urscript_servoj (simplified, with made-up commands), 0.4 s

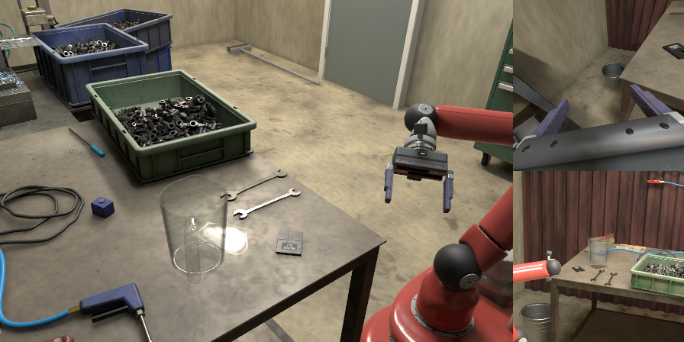R joints 28 -38 -22 124 48 88 91, 254 -44 822, 67 56 -48, 66 -75 4, 110. Torso joints 125. Camera 1005 372 1359, -52 -68 -51, -80 60 2
servoj([0.4948, -0.6676, -0.3796, 2.1667, 0.8329, 1.5288, 1.5867])
rq_move(0)
set_torso([0.125])

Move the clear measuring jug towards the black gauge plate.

servoj([0.4952, -0.6700, -0.3800, 2.1764, 0.8323, 1.5235, 1.5799])
set_torso([0.137])
